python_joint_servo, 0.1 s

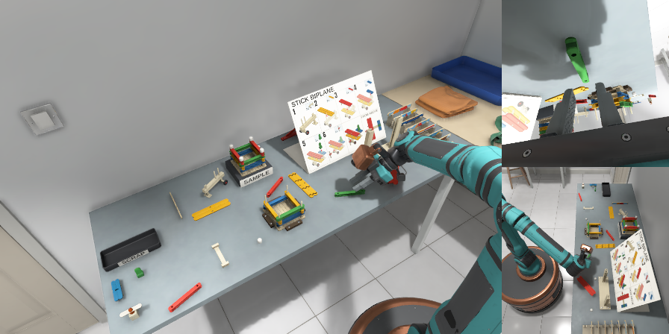R joints 53 -3 125 50 74 -118, 481 -292 55, 54 51 -68, -69 73 0, 28. Base. Camera 214 519 902, 51 -53 -67, -77 -63 -9
arm.servo_j([0.933, -0.058, 2.180, 0.869, 1.287, -2.063])
arm.gripper.move(0.028)
base.move(0.000, 0.000, 0.000)

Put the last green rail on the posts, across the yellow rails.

arm.servo_j([0.929, -0.050, 2.194, 0.873, 1.261, -2.073])
